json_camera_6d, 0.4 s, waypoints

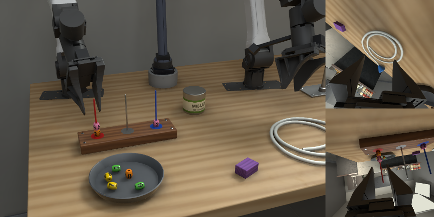R -175 0 882, 38 84 -39, 89 -21 41, 36. L 331 -59 937, 5 99 -10, 68 4 73, 75. Camera 1277, -1 -89 -45
{"right": {"position": [-0.175, 0.000, 0.882], "rotation": [-0.260, 0.500, 0.826, 0.889, -0.209, 0.407], "gripper": 0.036}, "left": {"position": [0.331, -0.059, 0.937], "rotation": [-0.727, 0.106, 0.678, 0.685, 0.041, 0.728], "gripper": 0.075}}

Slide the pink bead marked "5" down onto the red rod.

{"right": {"position": [-0.186, -0.073, 0.868], "rotation": [-0.262, 0.504, 0.823, 0.887, -0.209, 0.411], "gripper": 0.044}, "left": {"position": [0.331, -0.059, 0.937], "rotation": [-0.727, 0.106, 0.679, 0.685, 0.041, 0.727], "gripper": 0.075}}
